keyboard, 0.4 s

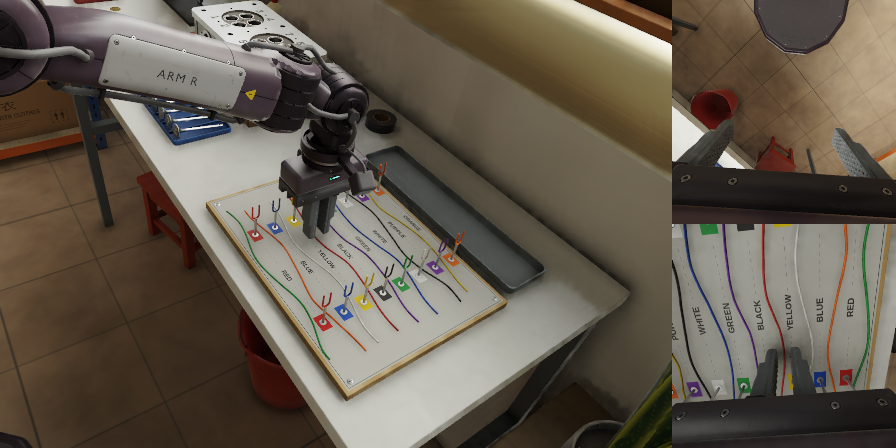R 34 520 559, 0 100 -1, -82 -1 -57, 14. L -489 303 600, 0 100 0, -98 0 18, 110. Camera 1354, 8 67 74, 99 -12 0

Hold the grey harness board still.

R> a1 f12 w1 L> a1
